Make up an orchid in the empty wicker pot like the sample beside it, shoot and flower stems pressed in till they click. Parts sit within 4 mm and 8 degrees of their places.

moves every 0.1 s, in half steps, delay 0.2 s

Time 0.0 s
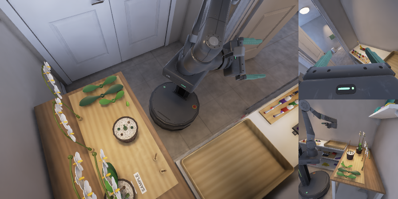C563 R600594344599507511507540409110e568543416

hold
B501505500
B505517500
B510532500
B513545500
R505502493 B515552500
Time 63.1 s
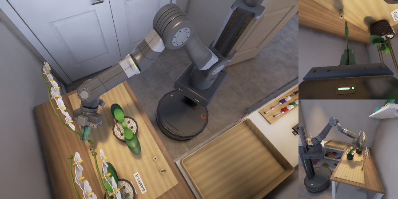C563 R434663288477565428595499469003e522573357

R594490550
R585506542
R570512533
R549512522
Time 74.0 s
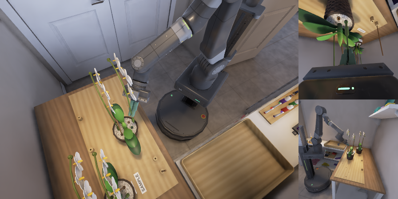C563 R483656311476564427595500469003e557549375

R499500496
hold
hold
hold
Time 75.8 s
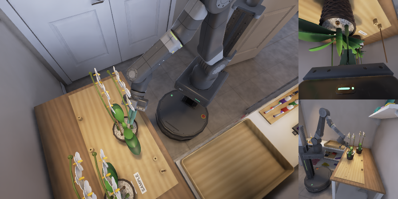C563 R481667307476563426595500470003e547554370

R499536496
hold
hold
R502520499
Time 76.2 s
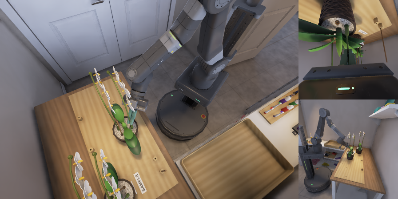C563 R481667306476562425595500470003e546554370

R502504503
R502498503
R502496503
hold
hold
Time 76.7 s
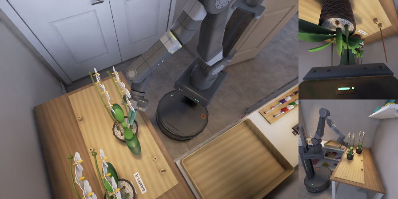C563 R481667306476563426595500470003e547554371

R502496503503500500519
hold
R502494503
hold
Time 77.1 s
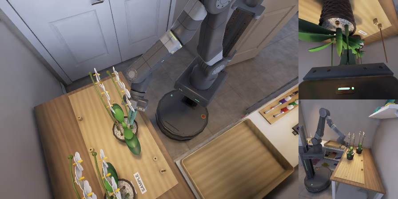C563 R481667306476563426595500470003e547554370

R504500502
R503502500502500499500
hold
hold
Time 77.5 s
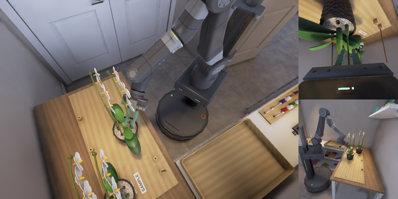C563 R481666307476564427595500470022e548553371

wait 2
R508496519
R517494537500500500510
R532492549500498500500
R546496545502496499500
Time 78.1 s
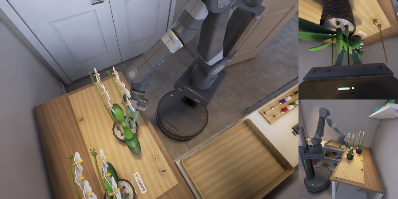C563 R481666308477564427595500470022e548553371

R565504507504492499500
R578514466504488499500
R582522439504486499500
R577524433504488499500
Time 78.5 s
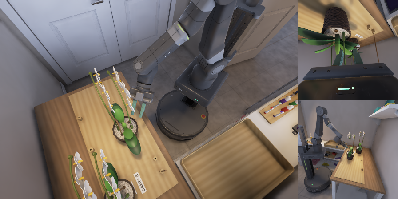C563 R490666315479565427596500472032e554550375

R572526427504490499500
R563526422503492500500
R553528416
R547530414
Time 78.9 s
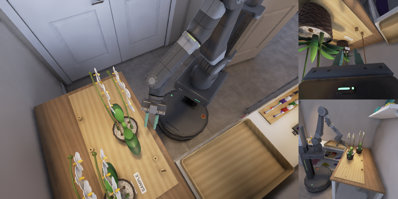C563 R507671301486568428598500481032e557550368

R544532414
R542532415
R536528423
R530522435
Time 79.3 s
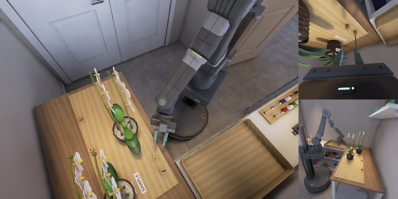C563 R517678283487568428598501483032e556554356

R522514454
R514508473
R508504488
R503500495
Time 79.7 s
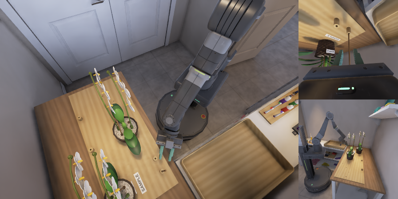C563 R523683268487568428598501483032e556559346

hold
hold
hold
hold
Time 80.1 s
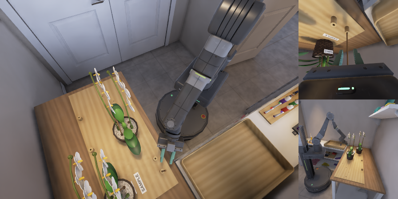C563 R524684266487568428598501483032e556559344

hold
R500500503
hold
R500498503
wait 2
R496504488500500497500
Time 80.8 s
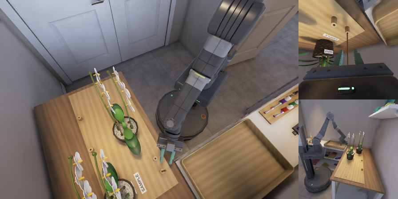C563 R524684266487568428599501483032e556559344

R490508472499500493500
R489510460
R490508459498500497500
R494506467499500498500
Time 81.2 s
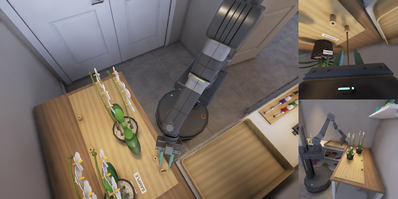C563 R522685262489568428598497483032e555561342

R496502475500500500468
hold
R500500497
hold
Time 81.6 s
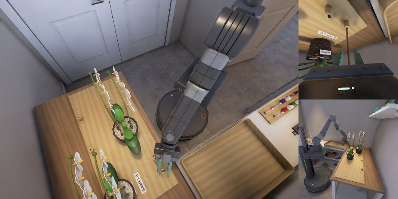C563 R521686255490568428598497483032e554564337

hold
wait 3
R501488502
R501474502
R500456503
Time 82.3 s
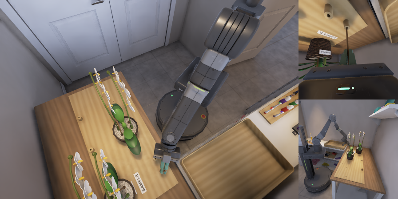C563 R521686255490568428598497483004e554564337

R499446506
R501438527
R503440552
R504450579501500502500
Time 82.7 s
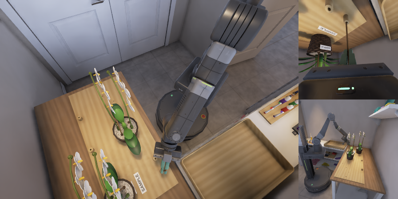C563 R521679256490568428598497483004e559560341

R503462597
R500468605500502503500
R493470606500502503500
R480474603501504502500
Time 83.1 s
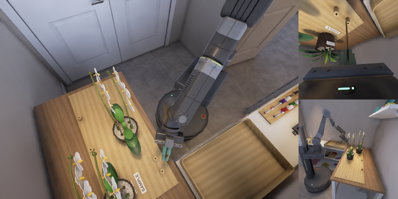C563 R521668271489568428599498483004e565552356

R466478602501508502500
R452482597501510502500
R444484593501512502500
R437486591501514502500
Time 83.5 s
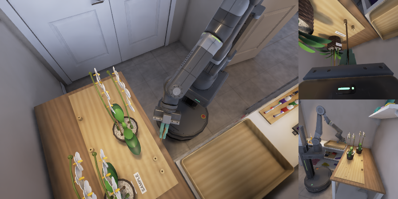C563 R517662292486568428598499480004e570547371

R436488590500514500500
R435488588500514500500
R433488587500514500500
R427488579501514502500
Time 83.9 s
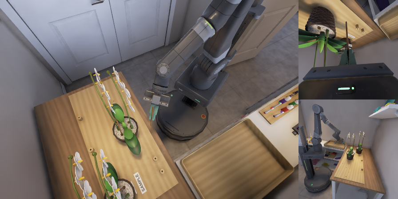C563 R505659312479568430596499471004e570545379

R419490559501512502500
R413494513500510500500
R414500469
R438502439
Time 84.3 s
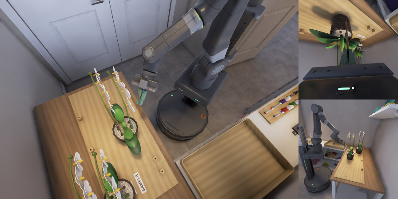C563 R489657329472568432592500462004e566546383

R470502434501500502500
R496500450
R503498469
R505498483
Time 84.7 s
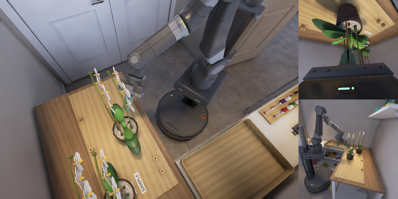C563 R476657319471569433592499460004e556549377

R504498492
hold
hold
hold
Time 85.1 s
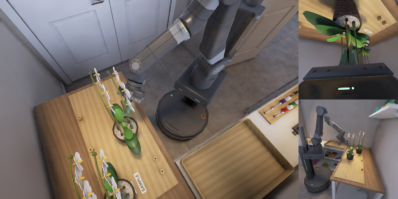C563 R476657314471569433592500460004e556550375

hold
hold
R503500498
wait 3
R504506502498500501500
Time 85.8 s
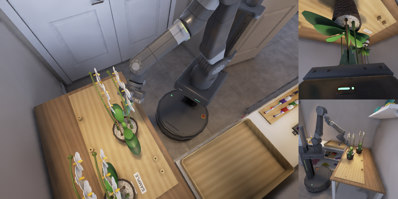C563 R476657314471569433592500460004e556550375

R504512505
R504518505498500501500
R502522503
R502528503
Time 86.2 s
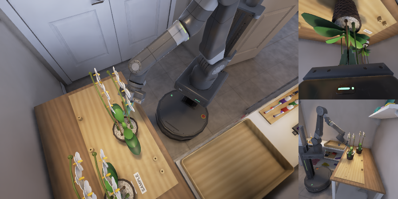C563 R476659314471568433592500460004e555550374

R502532503
R502530503
R504520502
R504510502
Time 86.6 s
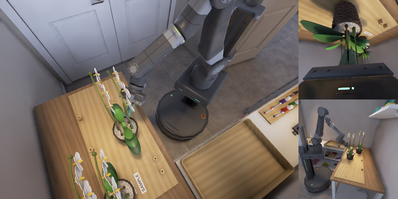C563 R476665315470567432592500460004e551552373

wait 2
R503504500502500499518
hold
R503502500
hold
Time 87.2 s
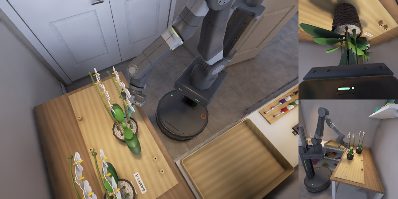C563 R477667315470567432592500460004e549552373

hold
hold
hold
hold
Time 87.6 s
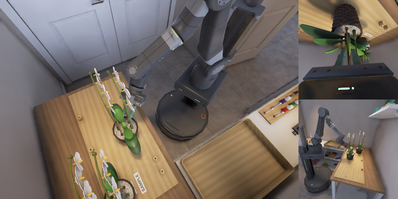C563 R477667315470568432592500460022e549553372

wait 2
R502498503
R512498516
R525496531500500500540
R535496547500500500540
R542494556500500500540
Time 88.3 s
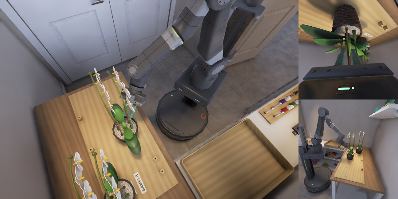C563 R477667316471568433592500460022e549552373

R550490565498500501540
R554488574500500500522
R553488573
R547488562500500500500
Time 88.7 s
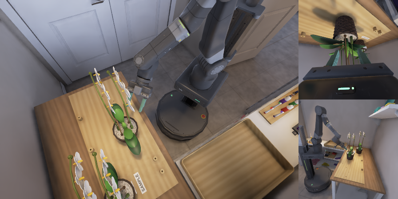C563 R486666327470567432592500460066e556549380

R535490544
R521494527
R512498511
hold
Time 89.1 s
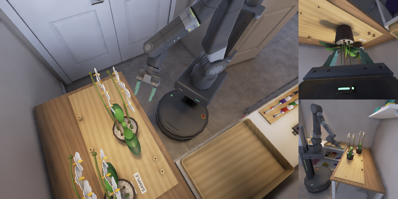C563 R495664341470567432591500460070e565546386

R500500500
hold
hold
hold
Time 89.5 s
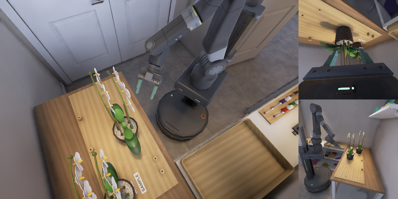C563 R497663342470567432592500460070e567546387

hold
hold
R499500498
hold
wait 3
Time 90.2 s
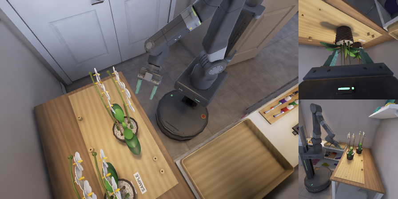C563 R496664342470567432591500460070e566546386

hold
hold
hold
hold
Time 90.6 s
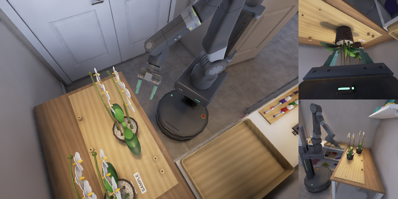C563 R496664342470567432591500460070e566546386

hold
hold
hold
hold
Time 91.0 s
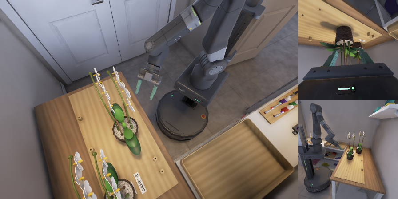C563 R496664342470567432591500460070e566546386

done
